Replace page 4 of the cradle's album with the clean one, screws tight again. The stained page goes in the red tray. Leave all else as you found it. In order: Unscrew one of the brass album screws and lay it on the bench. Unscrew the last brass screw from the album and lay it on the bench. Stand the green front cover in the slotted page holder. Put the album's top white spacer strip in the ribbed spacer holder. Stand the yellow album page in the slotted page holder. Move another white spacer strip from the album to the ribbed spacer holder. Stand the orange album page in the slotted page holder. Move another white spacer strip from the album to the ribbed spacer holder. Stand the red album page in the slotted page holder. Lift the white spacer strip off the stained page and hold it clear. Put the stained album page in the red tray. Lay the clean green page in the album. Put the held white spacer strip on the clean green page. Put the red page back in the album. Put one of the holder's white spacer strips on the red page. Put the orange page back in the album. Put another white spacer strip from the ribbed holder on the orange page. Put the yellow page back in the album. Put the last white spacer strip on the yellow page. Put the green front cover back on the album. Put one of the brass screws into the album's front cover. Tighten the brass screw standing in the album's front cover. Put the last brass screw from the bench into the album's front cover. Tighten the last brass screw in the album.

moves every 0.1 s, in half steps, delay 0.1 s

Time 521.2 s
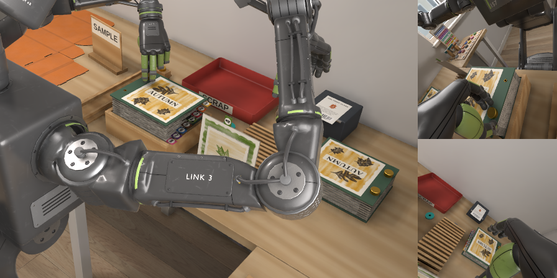C538 R551631472500600500559500581096t515488623i521606624m504606625r487607622l472604602e539626389 L472679547500600499480501598027t514474624i524432625m506433625r490459566l478461559e401638548

hold
Li500501500
L497498500500498500500t501496500i500505500m500504500
L494498500500496500500
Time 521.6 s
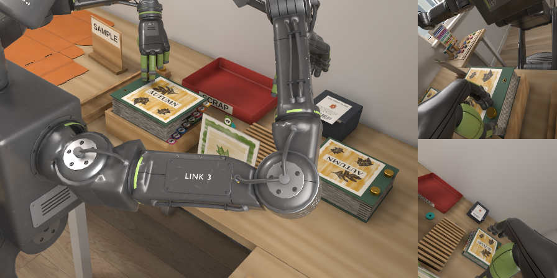C538 R550631472500600500559500581096t515488623i521606624m504606625r487607622l472604602e539626389 L472679547500600500480500598027t514474624i524433625m506433625r490459566l478461559e401637548

Li500505500
L497498500500496500500t500497500i500504500m500504500
hold
L497498500500494500500t500497501i499500500
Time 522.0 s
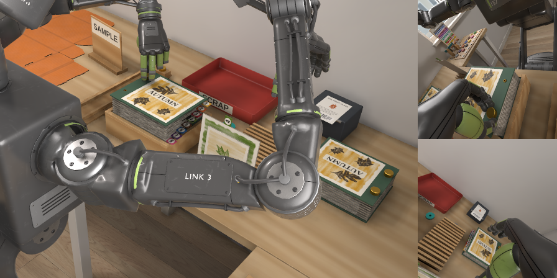C538 R550631472500600500559500581096t515488623i521606624m504606625r487607622l472604602e539626389 L472679547500600500477500597017t515469624i524438626m506438625r490459566l478461559e400638549

L496498501500482500500t500499500i499503499m500499500
L496500501500464500500t501495498i499505498m500501499r500500498l501500498
L496500501500434500500t501494497i499506498m500503498r500500497
L496498501502410499500t501493498m500503499l501499497e408490517
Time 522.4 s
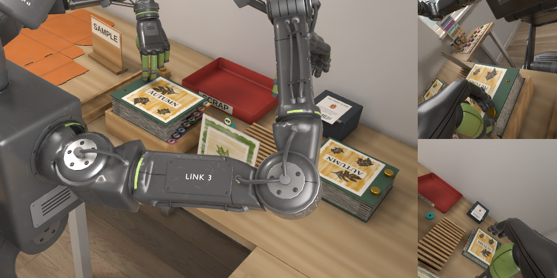C538 R550631472500600500559500581096t515488623i521606624m504606625r487607622l472604602e539626389 L472679547499600500451500587015t515468623i524438625m506439624r490459564l479461558e392638551

L496498501500398497500r500500497
L497498500499398498500i499506499m500503499r500500497l501500498
L499498498499406498500t502492498m500505498l500500498e438454497
L497498497499414498500i499507498r500500497l500500498
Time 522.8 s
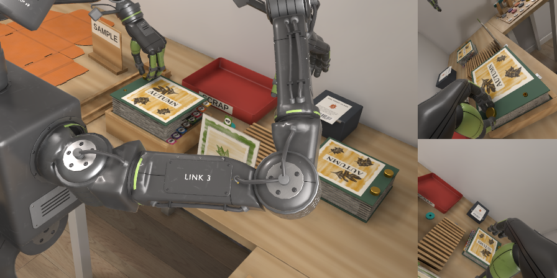C538 R550631472500600500559500581096t515488623i521606624m504606625r487607622l472604602e539626389 L472679547500600500406500533014t513467624i524439625m506439624r490460561l479460555e375632552

L496498498499418498500t503495498i499504498m500502499l500500498
L497498497500422500500t504494498r500499497l500499498
L497498497500422500500t505494498m499503499l500499498e508448488
L499500498500420500500r500499498
